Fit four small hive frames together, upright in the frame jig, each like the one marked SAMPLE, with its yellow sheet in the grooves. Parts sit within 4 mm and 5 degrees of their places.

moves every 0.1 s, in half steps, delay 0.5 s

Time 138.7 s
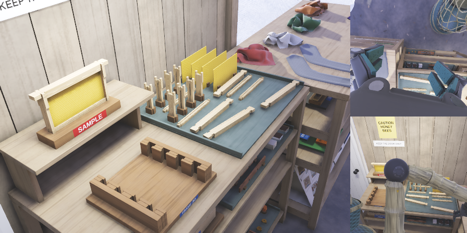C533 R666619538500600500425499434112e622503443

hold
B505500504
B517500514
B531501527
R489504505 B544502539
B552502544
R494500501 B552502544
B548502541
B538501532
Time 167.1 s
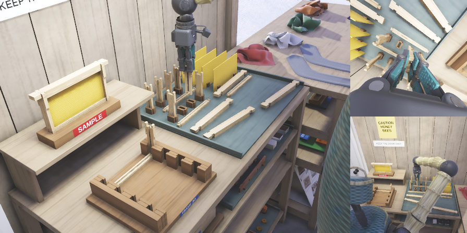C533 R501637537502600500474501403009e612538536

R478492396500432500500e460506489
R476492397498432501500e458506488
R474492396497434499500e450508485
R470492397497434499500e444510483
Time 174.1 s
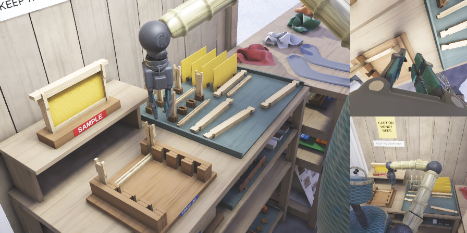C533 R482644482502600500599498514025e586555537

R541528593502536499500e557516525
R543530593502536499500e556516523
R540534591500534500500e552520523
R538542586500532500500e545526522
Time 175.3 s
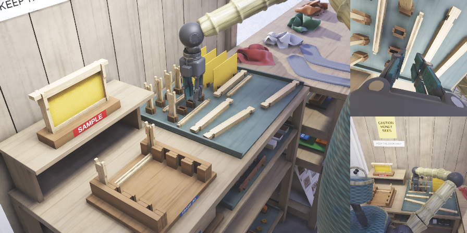C533 R508667539502600500582498443025e618568554

R499500498
hold
hold
hold
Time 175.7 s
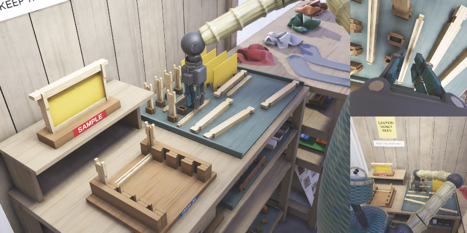C533 R508674540502600500581498442025e617570555

R501502497
R501506497500502500500
R501512497
R500518496
R501522497
R499524498
R499522498e496516506
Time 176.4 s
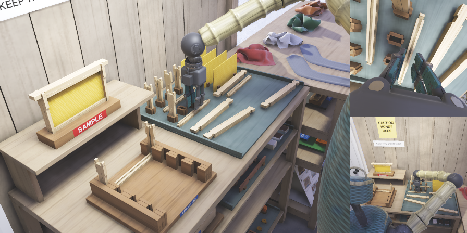C533 R508675540502600501581499442025e617570555

R500520500e498516505
R500512500e499508503
Re500500500
R499502498500500500476
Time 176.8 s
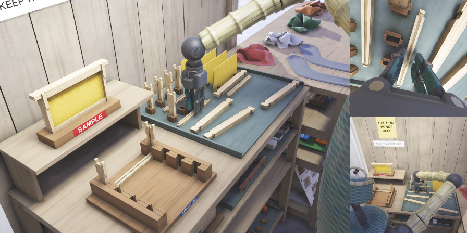C533 R508679539502600500581499441025e615571555

hold
hold
hold
hold
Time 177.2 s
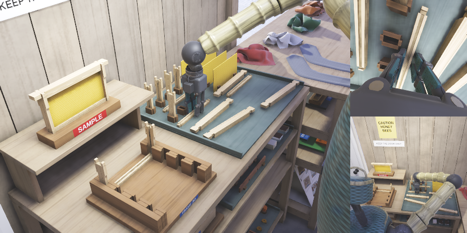C533 R509682539502600501581499441025e615573556

hold
R499488498
R497472493
R493450470
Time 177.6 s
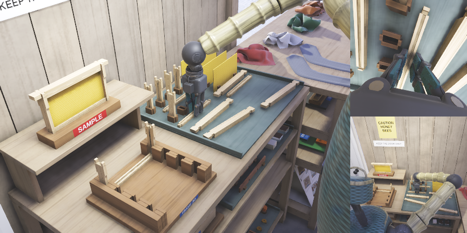C533 R509682539502600500581499441017e615573556

R489438446e494468487
R482442420e479466483
R477454403e464464477
R475466395e453466473
R475472393e450470472
R476478390e445472470
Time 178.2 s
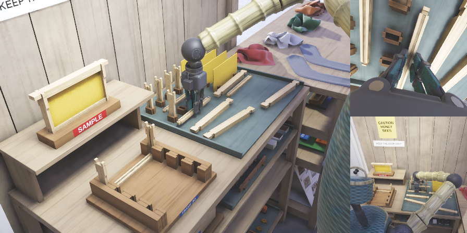C533 R508675535502600501581499441017e615568554

R473480389e442472467
R469482391e436474465
R468482392e435476461
R464484393497502499500e430478456
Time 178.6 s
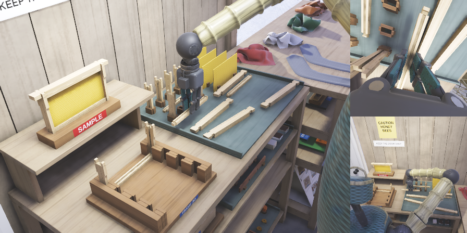C533 R503665515502600501581499441017e606560548

R458482396e428482451
R451482399e426484447
R446484402e423488444
R438484409e422492443
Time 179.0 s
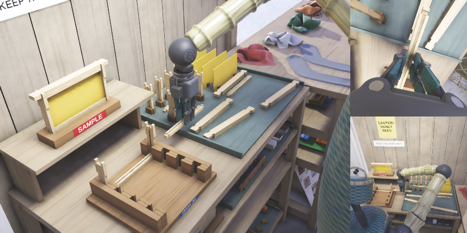C533 R497661491502600502581499441017e592554540

R432486414e423498440
R430496420e423508440
R433508427e427514443
R451526447e443520460
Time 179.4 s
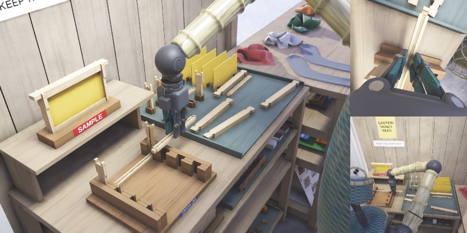C533 R487658469503600501580499440017e575550528

R472542471e462524478
R490542491e480522494
R498528501e491514500
R501516502e496508502
